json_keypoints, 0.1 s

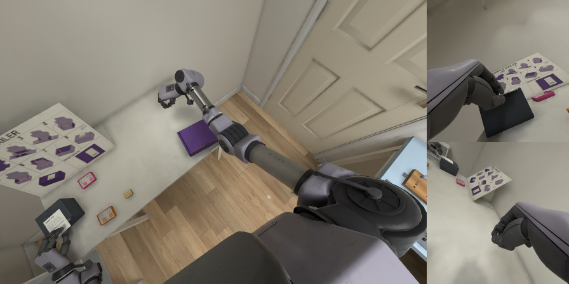R 686 -29 936, 14 31 -94, 39 85 34, 0, tips 15 41 124, 21 51 125, 5 49 125, -12 41 60, -27 39 54. L 394 624 880, 89 -10 -44, -45 -14 -88, 3, tips 15 -35 124, 21 -52 125, 5 -55 126, -11 -40 66, -27 -37 60. Base. Camera 205 -27 1583, 27 -16 -95, -52 -86 0
{"right": {"points": [668.5, -65.9, 1048.9, 681.9, -37.6, 932.6, 689.8, -20.5, 939.4], "thumb": [14.9, 40.8, 123.6], "index": [20.8, 51.2, 125.3], "middle": [5.0, 48.9, 124.6], "ring": [-11.5, 41.4, 60.2], "little": [-27.4, 38.7, 54.2]}, "left": {"points": [287.2, 635.5, 932.3, 389.2, 622.3, 869.3, 399.6, 625.4, 889.7], "thumb": [15.2, -35.4, 124.5], "index": [20.8, -52.0, 125.4], "middle": [5.0, -55.1, 126.2], "ring": [-11.3, -40.1, 66.5], "little": [-26.9, -37.1, 59.6]}, "base": [0.0, 0.0, 0.000]}

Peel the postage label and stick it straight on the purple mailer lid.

{"right": {"points": [668.5, -65.9, 1048.8, 681.8, -37.9, 932.5, 689.9, -20.3, 939.5], "thumb": [15.7, 43.7, 122.6], "index": [20.8, 48.3, 124.3], "middle": [5.0, 48.4, 124.4], "ring": [-11.5, 41.6, 59.5], "little": [-27.1, 38.6, 53.8]}, "left": {"points": [287.2, 635.4, 932.1, 389.8, 622.4, 870.4, 398.8, 625.1, 888.0], "thumb": [15.2, -39.1, 124.4], "index": [20.3, -50.1, 125.0], "middle": [5.0, -53.2, 124.7], "ring": [-11.3, -40.8, 66.0], "little": [-27.1, -37.0, 59.6]}}
